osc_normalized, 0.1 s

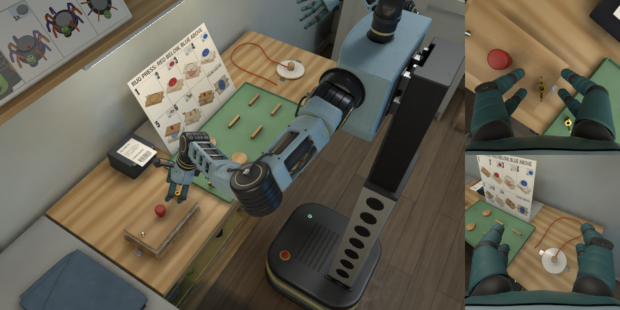R 417 -350 299, 69 46 -56, 52 -85 -5, 112, tips 19 -66 131, 19 66 131, -19 66 131, -19 -66 131. L 421 440 90, 27 20 -94, 59 -81 0, 54, tips 19 35 131, 19 -35 131, -19 -34 131, -19 35 131. Base. Camera -142 972 1141, 36 -54 -76, -83 -55 0

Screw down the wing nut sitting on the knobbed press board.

[0.000, 0.000, 0.000, 0.000, 0.000, 0.000, -1.00, 0.000, 0.000, 0.000, 0.000, 0.000, 0.000, 0.000, 0.000, 0.000, 0.000, 0.000, 0.000, 0.014, -0.009, 0.001, 0.039, -0.058, -0.001, 0.02, 0.000, 0.000, 0.000, 0.000, 0.000, 0.000, 0.000, 0.000, 0.000, 0.000, 0.000, 0.000, 0.000, 0.000, 0.000]
